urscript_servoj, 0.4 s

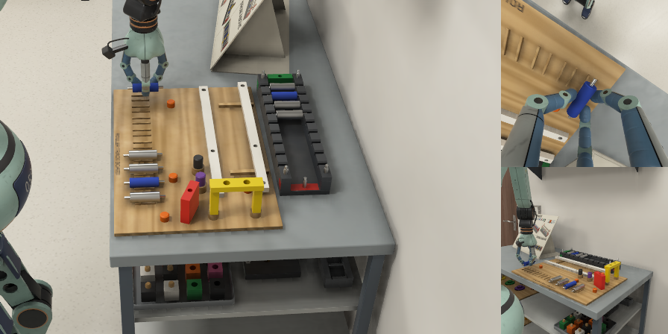R joints -38 33 117 -5 27 -50, 343 271 906, 0 1 -100, -3 100 1, 21, tips 0 -21 147, 15 10 145, -14 9 145. Torso joints 320. Base. Camera 340 -1303 1951, 13 77 -63, 99 -11 6
servoj([-0.6552, 0.5730, 2.0418, -0.0874, 0.4678, -0.8664])
rq_move(217)
set_thumb([0.000, -0.021, 0.147])
set_index([0.015, 0.010, 0.145])
set_middle([-0.014, 0.009, 0.145])
set_torso([0.320])
set_base([0.000, 0.000, 0.0000])

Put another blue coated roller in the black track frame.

servoj([-0.4481, 0.6043, 1.8461, 0.0270, 0.6069, -1.1655])
rq_move(243)
set_thumb([0.000, -0.011, 0.143])
set_index([0.014, 0.003, 0.143])
set_middle([-0.013, 0.002, 0.143])
